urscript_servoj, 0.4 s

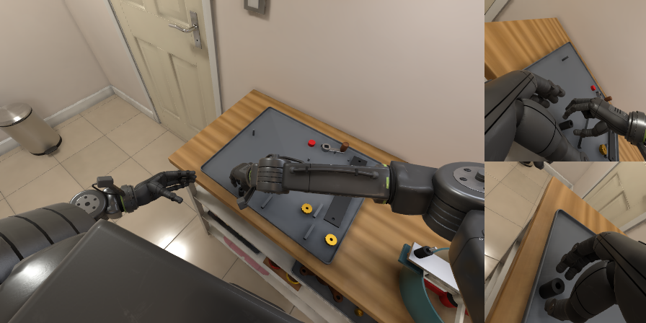R joints 77 5 -108 99 44 -47 53, 394 157 39, -1 -1 -100, 50 87 -1, 32, tips 13 17 104, 20 61 105, 5 62 106, -9 33 56, -18 33 50. L joints -44 13 36 128 103 -58 30, 299 266 126, 29 -96 -3, -89 -29 36, 81, tips 13 10 103, 18 -89 104, 3 -90 105, -11 -90 102, -24 -88 86. Torso joints 778. Base. Camera 119 32 588, 54 24 -81, 41 -91 0
servoj([1.3430, 0.0927, -1.8903, 1.7266, 0.7630, -0.8223, 0.9317]) # right
rq_move(155) # right
set_thumb([0.013, 0.017, 0.104]) # right
set_index([0.020, 0.061, 0.105]) # right
set_middle([0.005, 0.062, 0.106]) # right
set_ring([-0.009, 0.033, 0.056]) # right
set_little([-0.018, 0.033, 0.050]) # right
servoj([-0.7615, 0.2272, 0.6366, 2.2393, 1.8060, -1.0203, 0.5279]) # left
rq_move(0) # left
set_thumb([0.013, 0.010, 0.103]) # left
set_index([0.018, -0.089, 0.104]) # left
set_middle([0.003, -0.090, 0.105]) # left
set_ring([-0.011, -0.090, 0.102]) # left
set_little([-0.024, -0.088, 0.086]) # left
set_torso([0.778])
set_base([0.000, 0.000, 0.0000])

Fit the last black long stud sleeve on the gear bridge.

servoj([1.3205, 0.0864, -1.9053, 1.7039, 0.7366, -0.8053, 0.9376]) # right
servoj([-0.7622, 0.2280, 0.6377, 2.2412, 1.8061, -1.0200, 0.5302]) # left
set_base([0.000, 0.000, -0.0001])
